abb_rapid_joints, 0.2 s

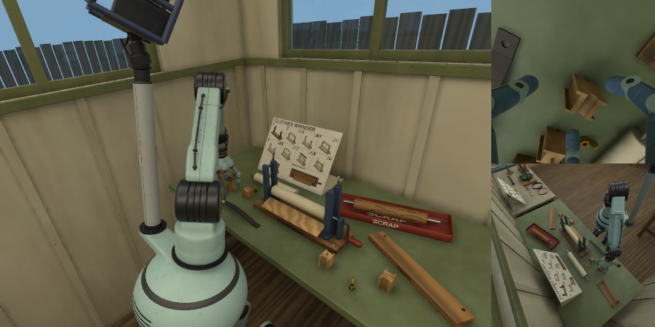R joints -48 35 102 -22 34 65, 335 378 57, 10 0 -99, 99 0 10, 80, tips 0 -50 147, 41 23 147, -41 23 147. Torso joints 208. Base. Camera -347 -580 740, 57 68 -45, 74 -67 -8
MoveAbsJ [-47.9,35.1,102.1,-22.0,33.9,65.4], vmax, fine, tool0;
g_MoveTo 79.7;
Set_thumb [0.0,-49.5,146.7];
Set_index [40.8,23.5,146.9];
Set_middle [-40.7,23.3,146.8];
Set_torso [208.0];
Set_base [0.0,0.0,0.0];

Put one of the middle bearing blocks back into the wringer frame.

MoveAbsJ [-47.7,36.6,102.2,-22.9,32.2,66.3], vmax, fine, tool0;
g_MoveTo 69.8;
Set_thumb [0.0,-45.2,146.7];
Set_index [36.8,21.4,146.9];
Set_middle [-36.7,21.3,146.8];
Set_base [-0.1,0.0,0.0];
